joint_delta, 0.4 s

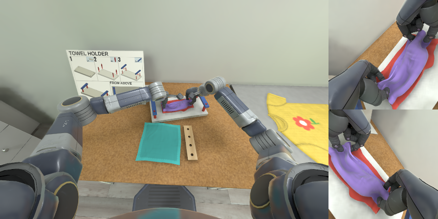R joints 41 58 -69 82 53 -68 2, 588 -165 843, -2 -2 -100, 88 48 -3, 1, tips 16 34 122, 17 57 123, 7 44 67, -9 40 59, -21 39 54. L joints 17 74 -89 82 43 -69 62, 563 -3 843, -3 0 -100, -98 17 3, 1, tips 16 -34 122, 17 -58 123, 6 -43 67, -10 -40 60, -21 -40 54. Torso joints 520. Base. Head 0 52. Camera 109 -1 1375, 62 0 -79, 0 -100 0

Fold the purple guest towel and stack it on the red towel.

R491503504485506506489505t499497501i499504501m500500500r499502501l500501500 L498501504487507508484504t499502501i499498501m500499499r499499499l500499500 B500500500
